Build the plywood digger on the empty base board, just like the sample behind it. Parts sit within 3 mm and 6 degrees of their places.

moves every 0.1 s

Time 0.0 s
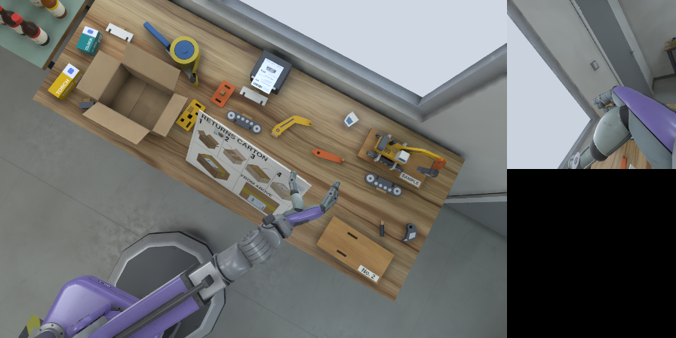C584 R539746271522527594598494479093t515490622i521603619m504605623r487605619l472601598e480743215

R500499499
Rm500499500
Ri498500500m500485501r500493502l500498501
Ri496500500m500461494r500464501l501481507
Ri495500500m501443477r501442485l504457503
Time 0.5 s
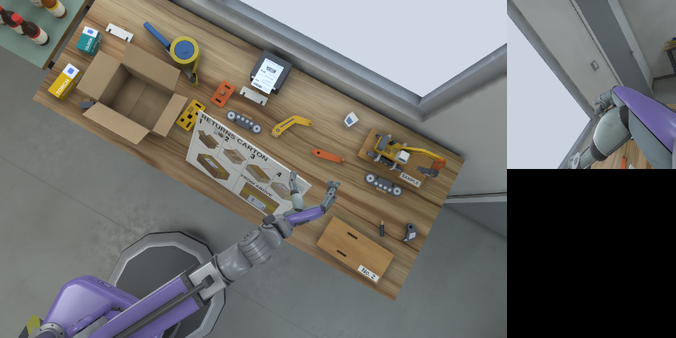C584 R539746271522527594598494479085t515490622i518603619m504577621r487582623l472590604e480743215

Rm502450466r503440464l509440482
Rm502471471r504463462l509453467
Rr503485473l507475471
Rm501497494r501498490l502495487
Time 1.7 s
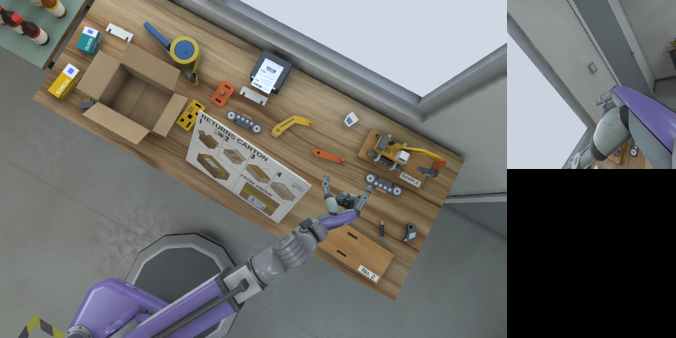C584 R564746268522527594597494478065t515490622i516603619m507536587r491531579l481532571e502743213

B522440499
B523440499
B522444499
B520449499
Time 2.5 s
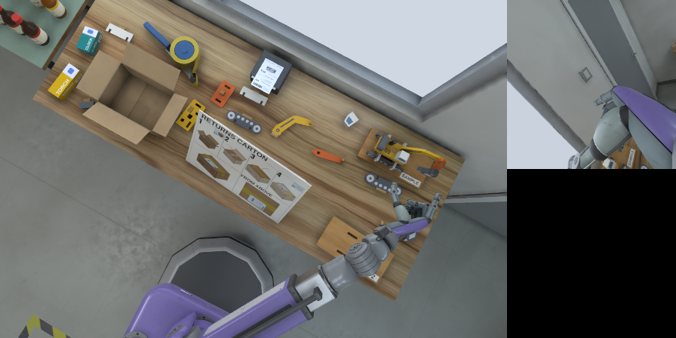C584 R605746263523527594597494478065t515490622i516603619m507536587r491531579l481532571e545743208

hold
hold
hold
hold
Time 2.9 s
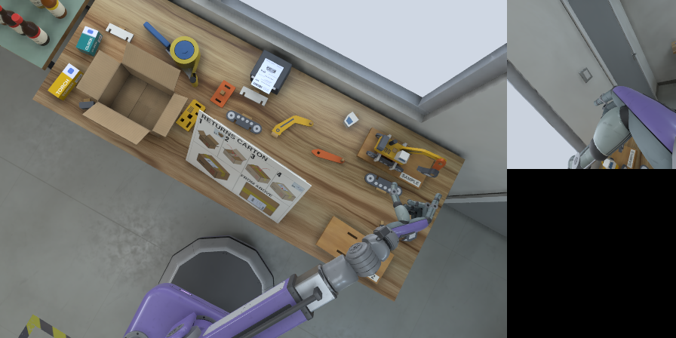C584 R605746263523527593597494478065t515490622i516603619m507536587r491531579l481532571e546743208

hold
hold
R501505501498500501500t500501500i500499500
R502512502495501502500t500505500i499496501
R503520504491503504500t500508500i499493502
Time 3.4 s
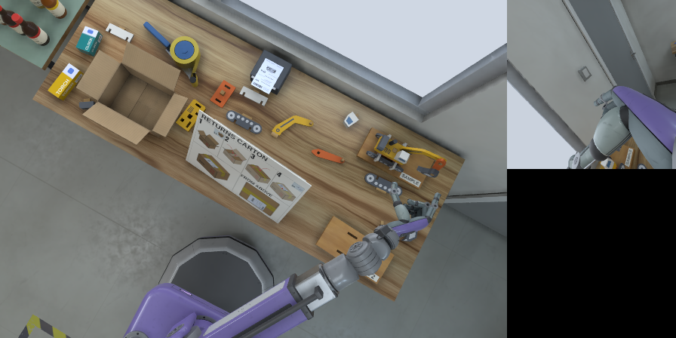C584 R605749264523531592597495478062t515492622i516602619m507536587r491531579l481532571e546744209

R503524505487504505500t500510500i500491503
R503525506484506505500t500511500i500493502
R503526506483507505500t500511500i500493502
R503526506483509504500t500511500i500492501
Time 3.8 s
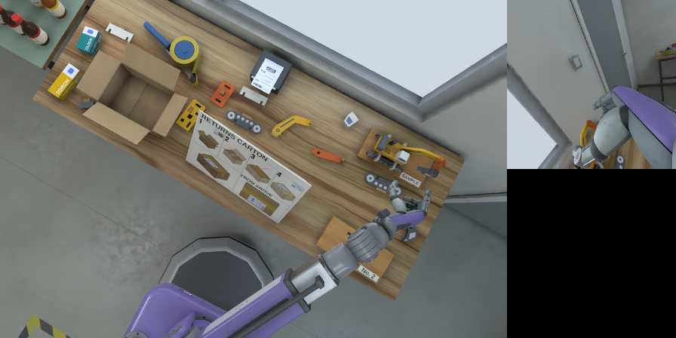C584 R607760266527551582596496471045t515505622i515592622m507536587r491531579l481532571e547744216

R502526506483509503500t500509500i500490501
R502527506484510502500t500507500i500490501
R502529507484511501500t500505500i500490501
R502531508484512500500t500504500i500489500
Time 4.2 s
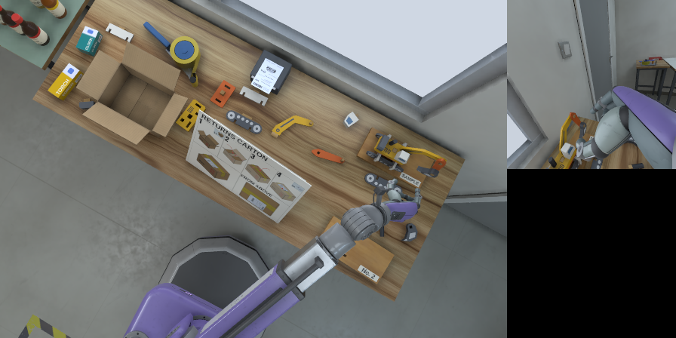C584 R608772268535568564591491459029t515515622i515580623m507536587r491531579l481532571e546748228

R502534508485512500500t500504500i500491500
R503537508486511499500t500506500
R504541508486509498500t500507500i500494500
R504547509488507499500t500507500i500493499
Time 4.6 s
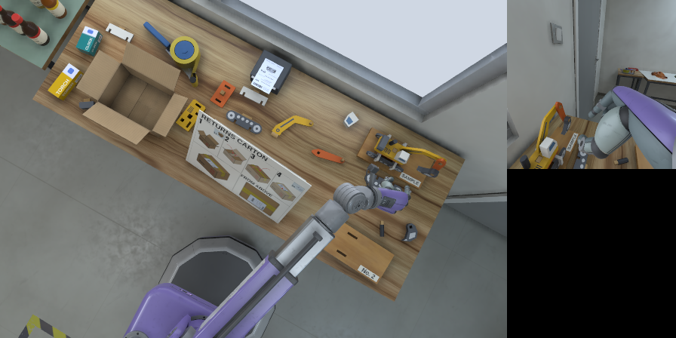C584 R610789271545579542583480449017t515521622i515570623m507536587r491531579l481532571e546759243

R506551509490504502500t500508500i500493499
R507553509494501505500t500509500
R508552508498498507500t500505500i500499500
R509551506503495510500t500505499i500501500
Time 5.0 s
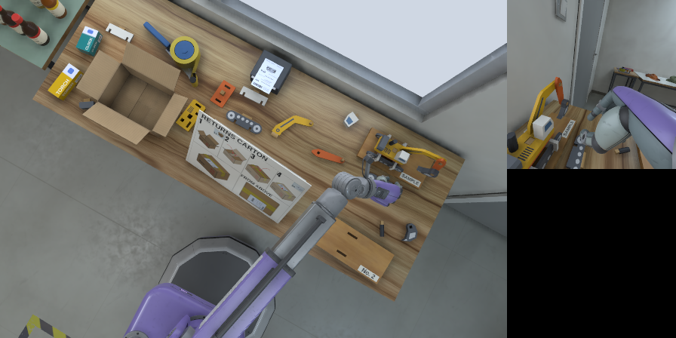C584 R612811275542585533583479449005t515530622i516564622m507536587r491531579l481532571e550775250

R510548505505493511500i500501500
R510544505507493511500t500502500i500499500
R511541505507494510500i500501500
R510533504505496507500i500500501
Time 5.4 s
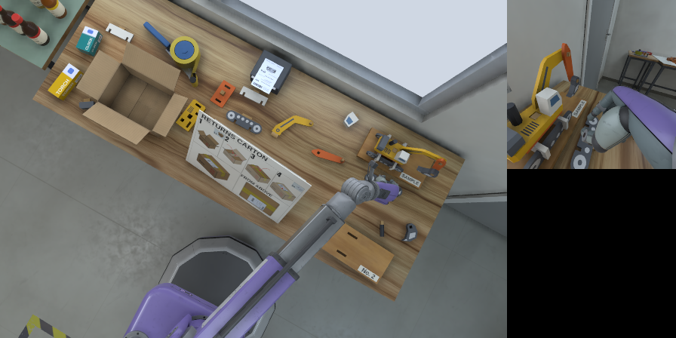C584 R616831278525586544590496456003t515533622i515564622m507536587r491531579l481532571e559787248

R508523502502499504500i500498500
R504513501t500505498i500496499m500500499r500500499l501500499
R502505500t500501500i500499500l501500500
Rt500499500i500499500
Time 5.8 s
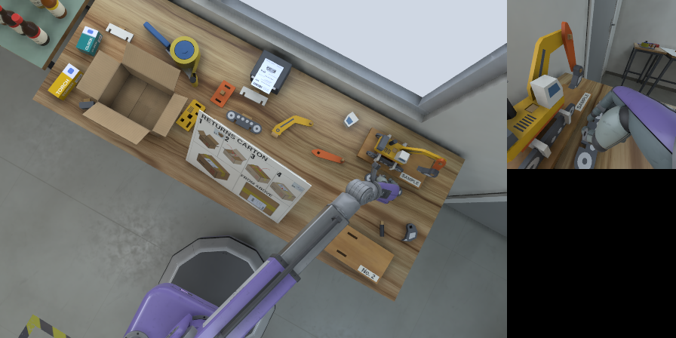C584 R619838279522586545590500456000t515535621i516562622m507536587r491531578l482532570e563792248

Ri500501500
hold
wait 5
R499498499
hold
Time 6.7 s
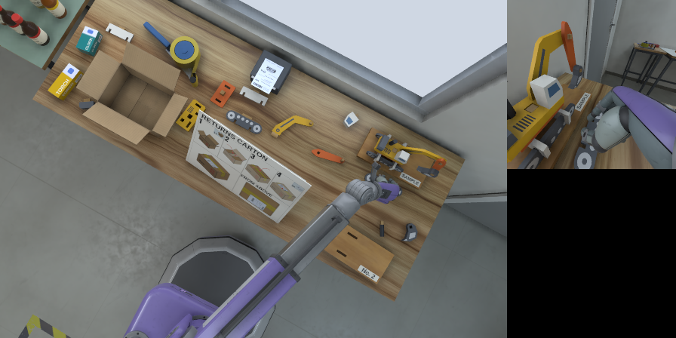C584 R619838278522586545590500456002t515533622i516563622m507536586r491532578l482532571e563792248

hold
R500499499
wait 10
R500497499
R500490499e500491500
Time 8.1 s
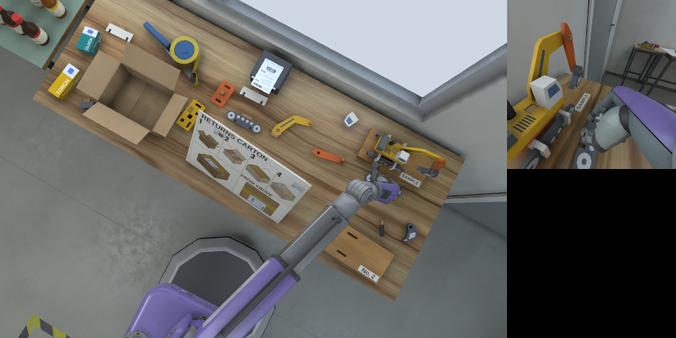C584 R619837278522587545590500456002t515533622i516563622m507536586r491532578l482532571e563792248

R499482499e500482500
R499475500e500476500
R500472500e500473501
R500471499e500472500
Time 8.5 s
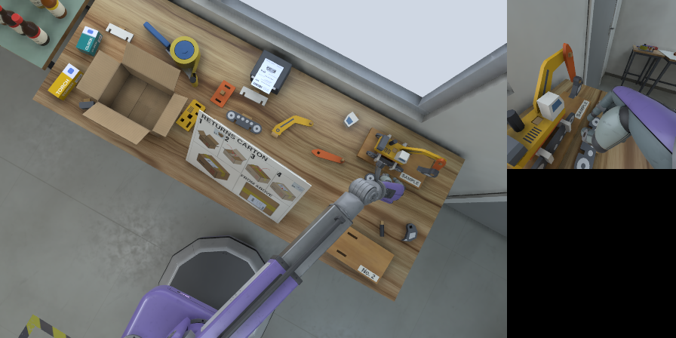C584 R619826278522586545590500456002t515533622i516563622m507536586r491532578l482532571e563782248

R500474499e500475500
R500479499e500480500
R500488499e500488501
R499496499
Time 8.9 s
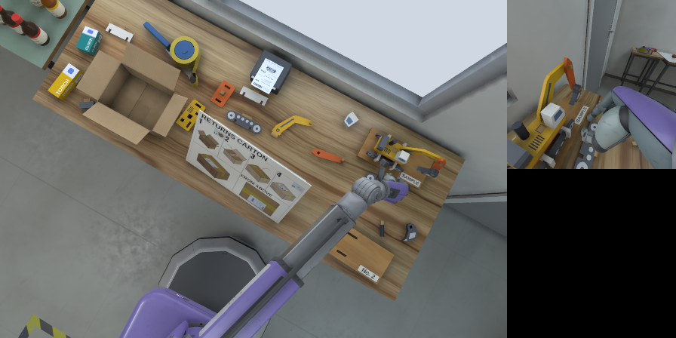C584 R619820278522586545590500456002t515533622i516563622m507536586r491532578l482532571e563774248

hold
hold
hold
hold
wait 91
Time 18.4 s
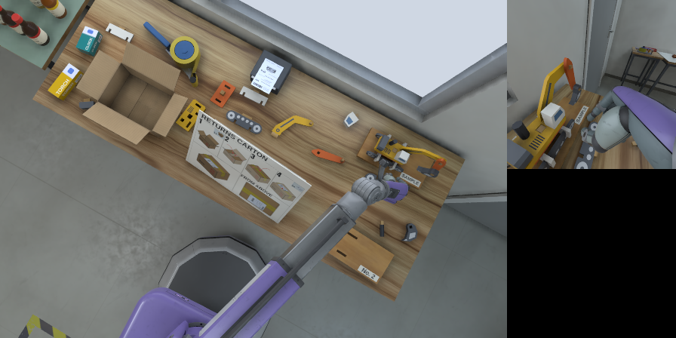C584 R618820278522586545590500456002t515533622i516563622m507536586r491532578l482532571e563774248

R501507501498500501500
R502515502496500502500
R500526502493500503500
R498532502490499504500
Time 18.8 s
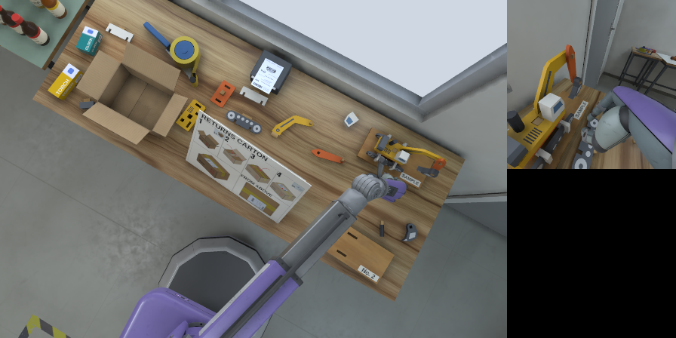C584 R619828279519590538590500456002t515533622i516563622m507536586r491532578l482532571e565778251

R499530502491500505500
R501523502493500504500
R502513501
R501505500
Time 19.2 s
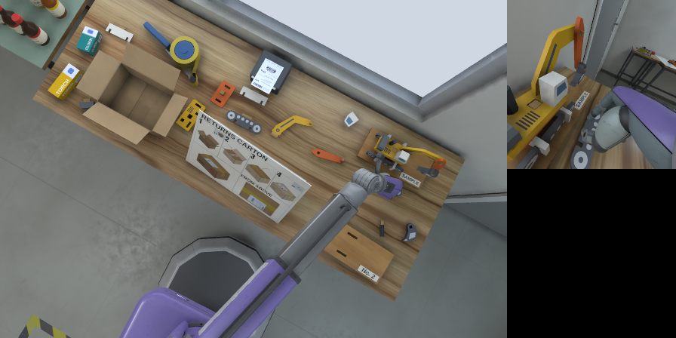C584 R619837280515594531590500457002t515533622i516563622m507536586r491532578l482532571e567785256

hold
R500500499
hold
R500499499
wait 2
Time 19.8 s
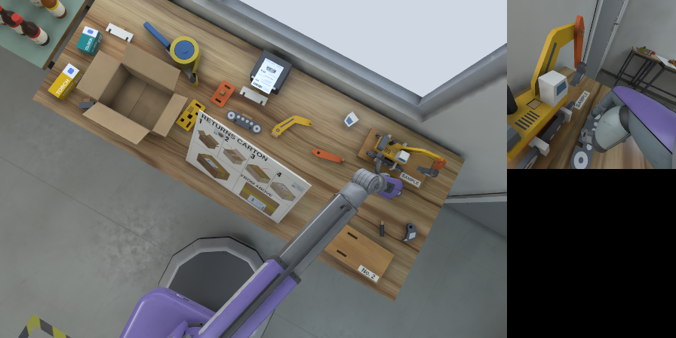C584 R619837280515594531590500457002t515533622i516563622m507536586r491532578l482532571e567786256

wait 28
R500499500
R505500501
R510503503500501500500
R512512503
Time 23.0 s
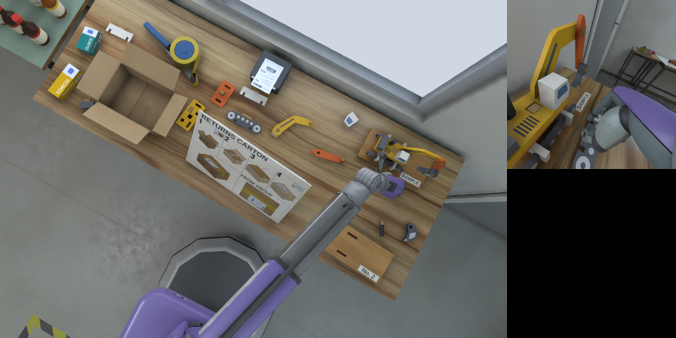C584 R622838281515594531590500456002t515533622i516563622m507536586r491532578l482532571e569786257

R510520503
R506523501
R503520500
R500512499
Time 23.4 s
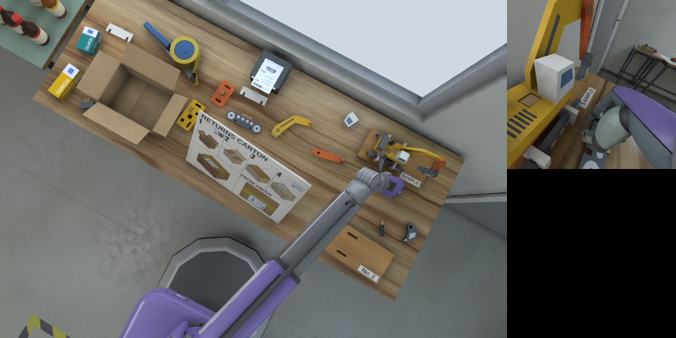C584 R624847281515594531590500456002t515533622i516563622m507536586r491532578l482532571e573794258

R499505499
hold
R500499500
hold
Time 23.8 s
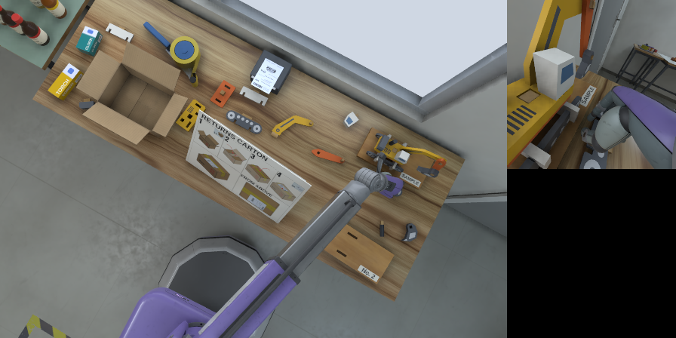C584 R624848281515594531590500456002t515533622i516563622m507537586r491532578l482532571e573796258

hold
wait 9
R499503499
R499507499
R499508499500499500500
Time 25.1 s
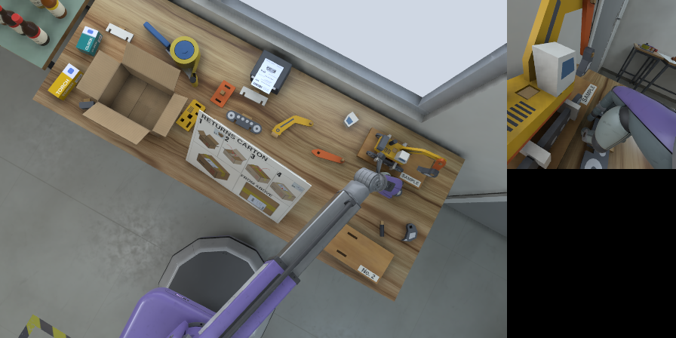C584 R624850281515594531590500456002t515533622i516563622m507536586r491532578l482532571e573797258

R499507498
R497505494
R495501489
R493499485
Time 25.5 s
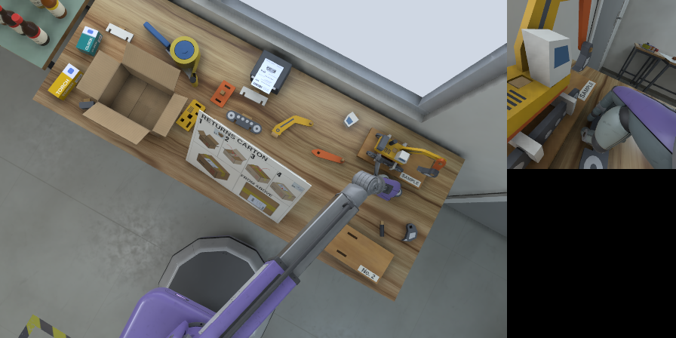C584 R623852279515594531590500457002t516533622i516563622m507536586r491532578l482532571e572799256

R492499483
R492499484t500507498i500498500l501500499
R494498487t501514495i501492498m500498496r500499496l501499497
R498496494t501511496l502499496
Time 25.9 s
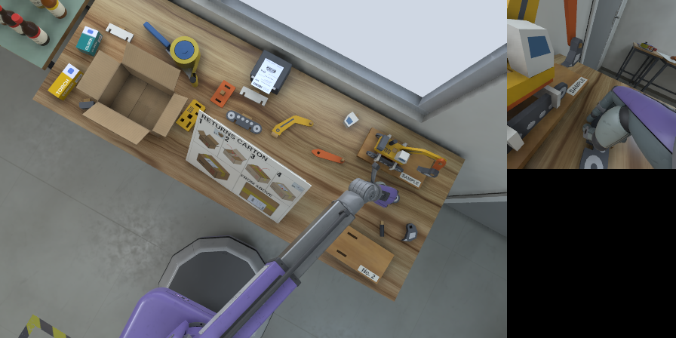C584 R620852273515594531590500457000t516542619i516558621m507536584r491531576l482531569e568799250

R501494501t500504499m500498496r500499496l502499496
R501491503i500498500m500498496r500499496l502500496
R500488501t500505498i501494498m500498496r500499496l501499496
R500491500t501508496i502491497m500498496r500499496l501499496
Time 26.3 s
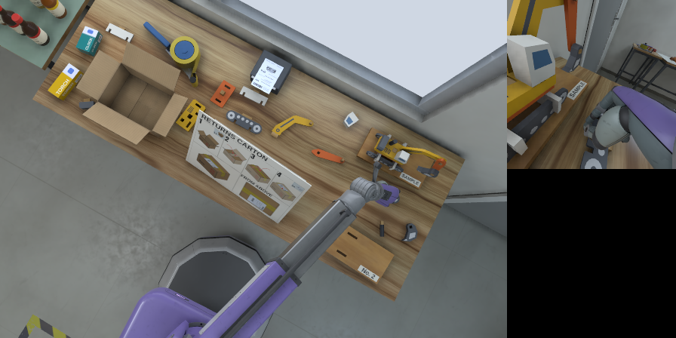C584 R621848274515594531590500457000t516543619i517554620m506534581r492530572l483530563e569796251

Rt499491503i499508502m500501504r500501503l499502506
Rr500500505
Rr500501504
Rm500502503r500501503
